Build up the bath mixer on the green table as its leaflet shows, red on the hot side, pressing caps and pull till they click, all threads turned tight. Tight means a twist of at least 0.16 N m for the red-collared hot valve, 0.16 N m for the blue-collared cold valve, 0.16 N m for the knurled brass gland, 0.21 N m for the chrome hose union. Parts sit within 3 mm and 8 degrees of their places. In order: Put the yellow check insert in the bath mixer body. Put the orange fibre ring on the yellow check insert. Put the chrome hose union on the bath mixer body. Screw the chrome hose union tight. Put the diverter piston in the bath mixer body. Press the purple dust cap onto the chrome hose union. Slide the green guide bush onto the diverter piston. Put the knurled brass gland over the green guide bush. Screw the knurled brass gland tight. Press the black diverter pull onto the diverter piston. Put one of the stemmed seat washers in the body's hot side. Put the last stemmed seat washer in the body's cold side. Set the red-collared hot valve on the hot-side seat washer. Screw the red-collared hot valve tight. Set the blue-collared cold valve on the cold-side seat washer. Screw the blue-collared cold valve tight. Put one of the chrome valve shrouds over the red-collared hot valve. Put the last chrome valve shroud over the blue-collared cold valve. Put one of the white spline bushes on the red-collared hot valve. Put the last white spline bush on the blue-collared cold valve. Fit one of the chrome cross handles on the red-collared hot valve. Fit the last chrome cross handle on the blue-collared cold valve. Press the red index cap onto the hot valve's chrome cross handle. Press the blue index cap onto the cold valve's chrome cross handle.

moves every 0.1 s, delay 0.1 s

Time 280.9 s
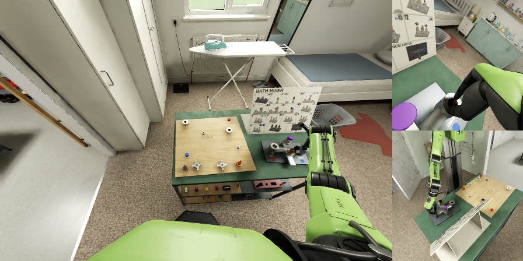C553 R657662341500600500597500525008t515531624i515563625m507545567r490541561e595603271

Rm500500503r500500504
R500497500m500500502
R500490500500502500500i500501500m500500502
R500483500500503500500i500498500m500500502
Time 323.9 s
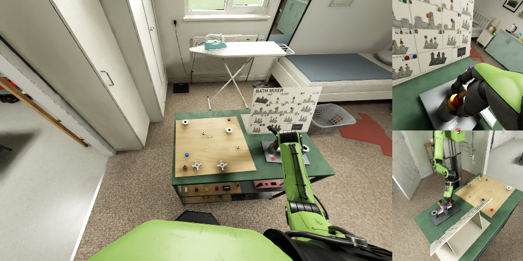C553 R615662345494599511589500546003t500533625i529560626m507544570r490542562e583622255

Rt514509498i494491496
Ri493491496
Rt515510497i493490496
Rt514512497i493489496
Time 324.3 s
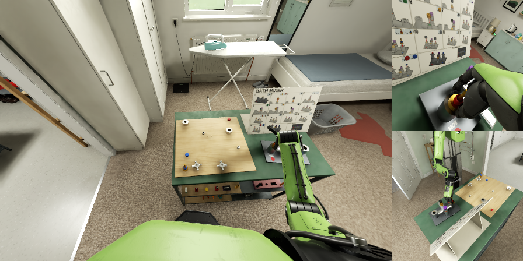C553 R615662345494599511589500546007t503531624i526562626m507544570r490542562e583622255

R500501500t513513496i494488496
Rt512514496
Rt505500499i497501499
Rt503498499i499503500
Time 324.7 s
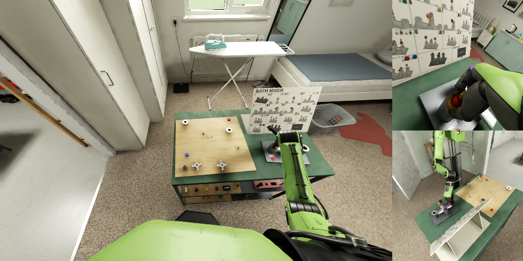C553 R615662345494599511589500546013t511527625i517566626m507544570r490542562e583622255

Rt501496499i500505500
Rt497498500i502503500
Rt492500500i508501500
Rt486504500i513496500
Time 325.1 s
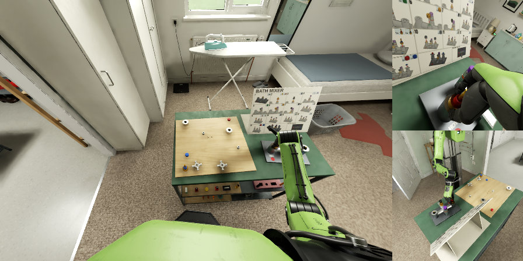C553 R615662345494599511589500546018t513524624i517570626m507544570r490542562e583622255

Rt486508500i514493500
Rt491509500i508492500
Rt501511500i500490499
Rt509514499i494487497
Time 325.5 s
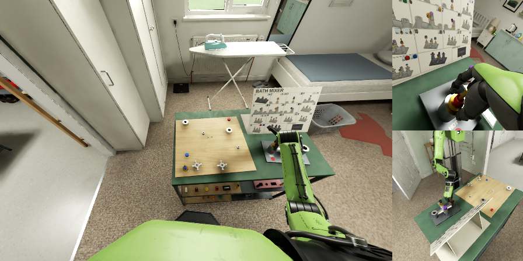C553 R615662345494599511589500546010t498529624i532564626m507544570r490542562e583622255

Rt511514498i492486496
Rt512509499i494491497
hold
hold
